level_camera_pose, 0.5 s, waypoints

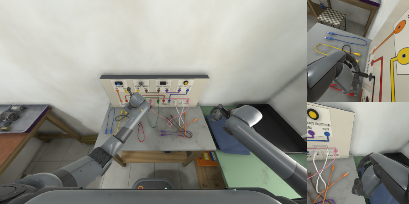R 352 531 346, -35 93 12, 56 10 82, 11, tips 18 27 107, 26 65 109, 6 44 75, -13 40 67. L -169 625 515, 9 69 72, 73 -53 42, 0, tips 15 -38 107, 24 -53 110, 6 -45 63, -14 -42 56. Base. Head 0 49. Camera 699, 0 75 66, 100 0 0
R588633336465593512556510582011t500500500i500500500m500500500r500500500 L458656379509569572573447542000t500500500i500500500m500500500r500500500 B500500500 E500500

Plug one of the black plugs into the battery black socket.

R588633337465593512556511582011m500501501 L458655380509569572573447542001t504492497i499509494 E501500
